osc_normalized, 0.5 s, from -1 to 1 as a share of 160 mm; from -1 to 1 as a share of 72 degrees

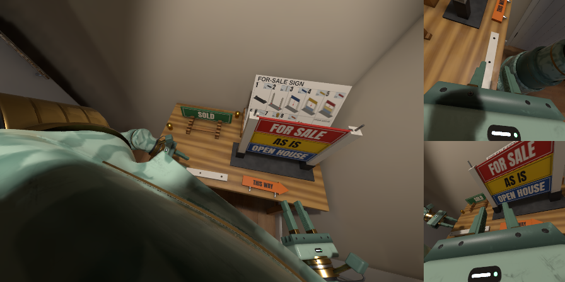R 291 -106 264, 74 65 -18, 61 -76 -23, 36. L 224 292 133, 32 -65 -69, -88 -47 4, 36. Base. Head 38 58. Camera 101 43 716, 42 33 -85, 62 -79 0

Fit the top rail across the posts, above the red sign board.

[0.000, 0.000, 0.000, 0.000, 0.000, 0.000, 0.35, -0.049, 0.078, -0.006, 0.024, -0.010, -0.007, 0.34, 0.000, 0.000, 0.000, 0.000, 0.000]
